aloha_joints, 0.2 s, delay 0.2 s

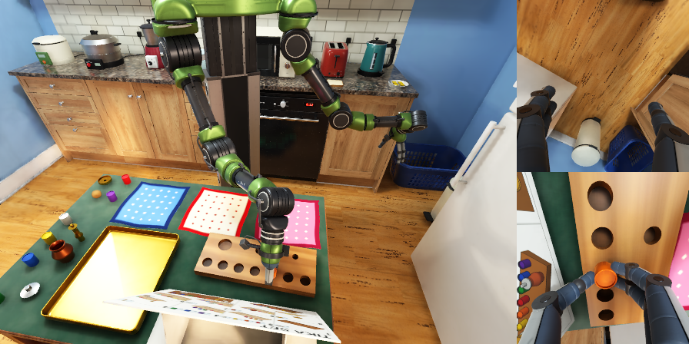R joints -13 36 70 -23 -76 -139, 711 -107 850, -4 4 -100, -89 46 5, 20, tips 0 -17 143, 12 19 146, -12 20 146. L joints 65 31 64 -38 -110 -74, 253 740 773, 0 0 -100, -100 0 0, 126, tips 0 75 145, 12 -74 147, -12 -74 147. Torso joints 561. Base. Camera 1066 -264 1534, -74 25 -63, 32 95 0
[1.134, 0.548, 1.118, -0.668, -1.921, -1.288, 1.00, 0.000, 0.075, 0.145, 0.012, -0.074, 0.147, -0.012, -0.074, 0.147, -0.234, 0.627, 1.216, -0.408, -1.334, -2.428, 0.15, 0.000, -0.017, 0.143, 0.012, 0.019, 0.146, -0.012, 0.020, 0.146, 0.561, 0.000, 0.000, 0.000]

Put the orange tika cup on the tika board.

[1.134, 0.548, 1.116, -0.668, -1.920, -1.287, 1.00, 0.000, 0.075, 0.145, 0.012, -0.074, 0.147, -0.012, -0.074, 0.147, -0.234, 0.627, 1.204, -0.409, -1.324, -2.423, 0.04, 0.000, 0.006, 0.132, 0.012, -0.002, 0.138, -0.012, -0.002, 0.138, 0.562, 0.000, 0.000, 0.001]
